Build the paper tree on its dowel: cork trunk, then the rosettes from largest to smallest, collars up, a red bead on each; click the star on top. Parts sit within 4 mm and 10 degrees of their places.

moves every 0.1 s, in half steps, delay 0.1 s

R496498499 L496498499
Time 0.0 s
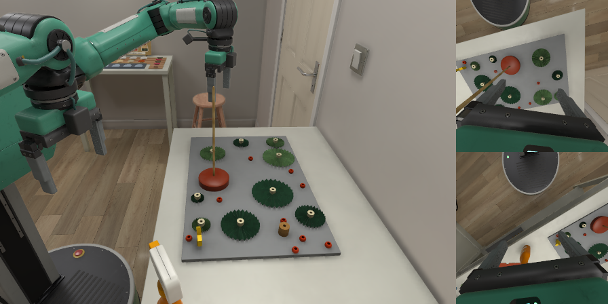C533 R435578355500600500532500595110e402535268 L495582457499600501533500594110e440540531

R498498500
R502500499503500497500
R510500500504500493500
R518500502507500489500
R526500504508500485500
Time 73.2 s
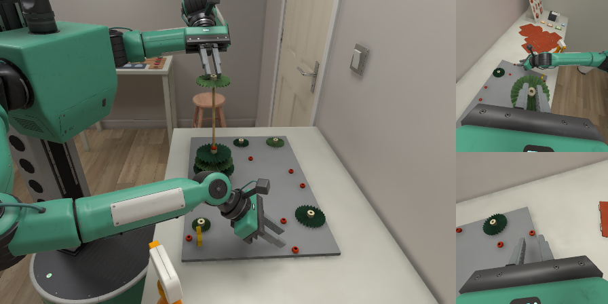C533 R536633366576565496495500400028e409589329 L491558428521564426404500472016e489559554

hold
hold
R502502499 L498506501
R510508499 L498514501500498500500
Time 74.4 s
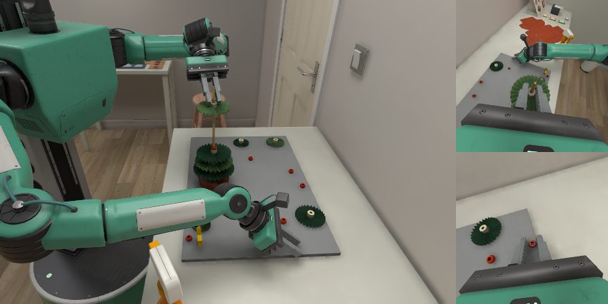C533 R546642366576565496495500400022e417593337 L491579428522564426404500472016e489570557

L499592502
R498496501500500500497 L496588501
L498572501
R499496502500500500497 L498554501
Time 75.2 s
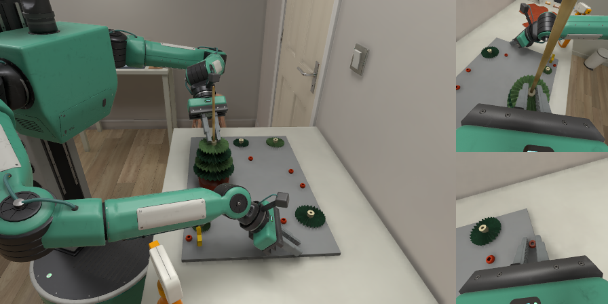C533 R546641366576565496495500400016e417592336 L491606428521564426404499472016e486586560

R469462507
R458446514500498500500
R454430529500492500500
R453424542500486500500
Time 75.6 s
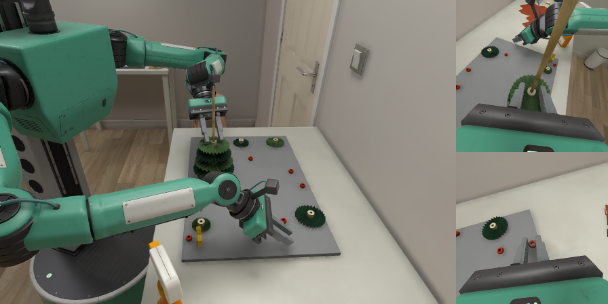C533 R539632368576564497496499400016e413590332 L491606428521564426404499472031e485586560

R458422551500484500500e486460481 L495490505
R461422556501482502500 L494482516
R462420558501482502500 L496478538e491478534
R462420558500482500500 L501478556
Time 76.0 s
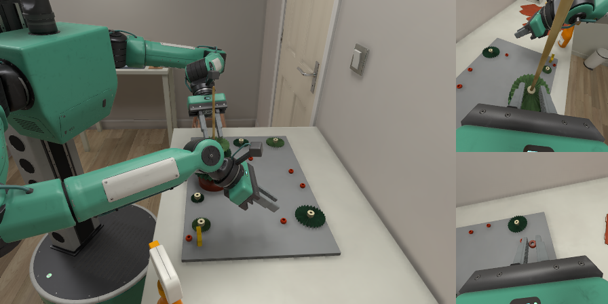C533 R529613380576565508510500401016e408579327 L491604432521564426404499472031e485584564

R462422558500482500500 L527480553500498500500
R463422560502482499500 L558486538500496500497
R462424558500482500500 L584494520500496500500
R461422556500482500500e504462501 L597502505500494500500
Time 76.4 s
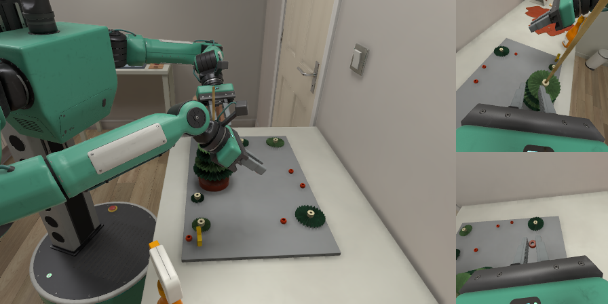C533 R522598392575564517522500402016e407574326 L500601440523564427405499470028e482581572

R461422556500482500500e506460500 L596512486500492500500
R461422556500482500500 L592522473500492500500
R461424556501482502500 L582532457500494500500
R460420557501482502500 L575540446499494498500
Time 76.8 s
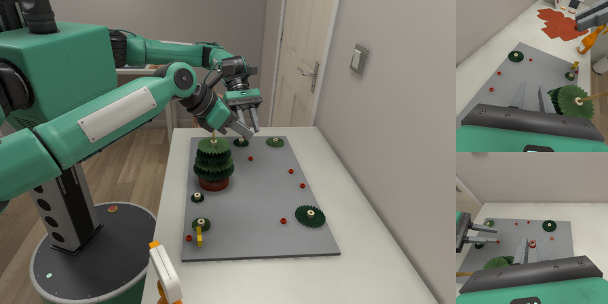C533 R512579405571565527536499407016e409564326 L523605435526564428406499465028e485584564

R460420557502482499500 L566546438499494498500e521516426
R460422559502482499500 L561548434499494498500
R455432562500480500500 L558546430499494498500
R452442567500480500500e514468515 L556548431500492500500
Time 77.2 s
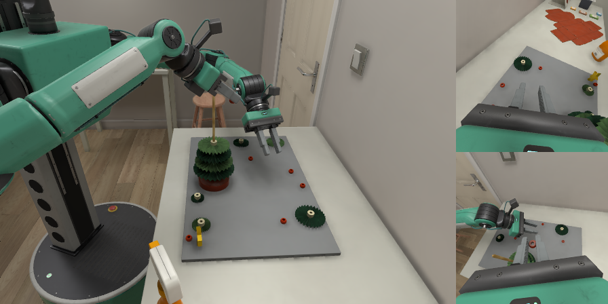C533 R505565416567565536547500412016e411558328 L536615422529564429408499462028e488586552

R451466565500482500500 L556548433500492500500
R454488560500484500500 L554548433499494498500
R467502544500488500500 L549544437499494498500
R480506524500492500500 L540536448
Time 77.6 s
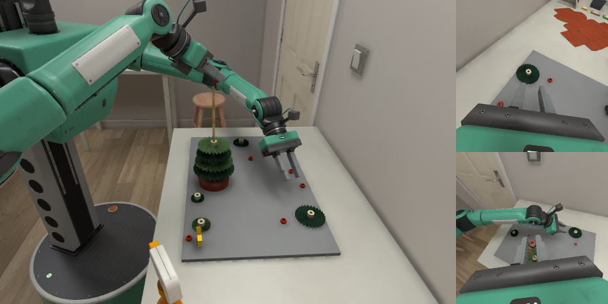C533 R495559430562565544559500419016e414553331 L550627406532564430410499457028e490592528

R487504512 L527526463
L515514479501498498500
L506504490
R499498502 L499500496500498500500
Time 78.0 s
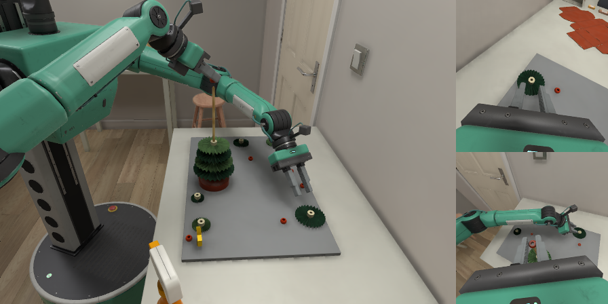C533 R493560432561565546560500420016e414554331 L555631401533564431410500456028e489593520

hold
hold
L498498501500500500497
L498496501500500500496
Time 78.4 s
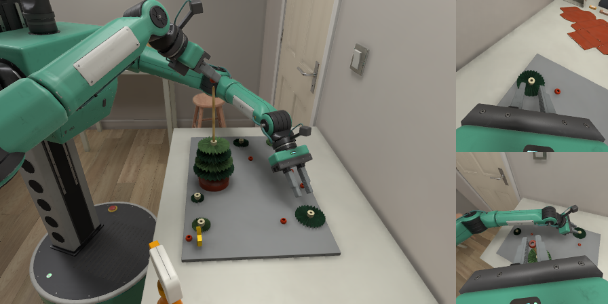C533 R493560432561565546560500420016e414554331 L555631400534564431410499455028e489593519

hold
L497498503500500500503
hold
hold
